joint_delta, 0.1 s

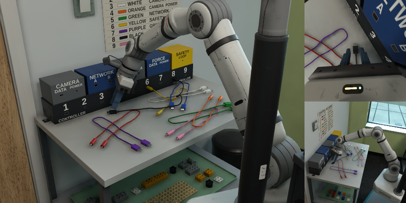R joints -21 31 89 29 51 -80, 609 302 41, 4 42 -90, 100 -10 0, 28. Torso joints 287. Camera -541 491 574, 87 -26 -42, -29 -96 -2

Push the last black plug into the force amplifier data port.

R501511509508484487500
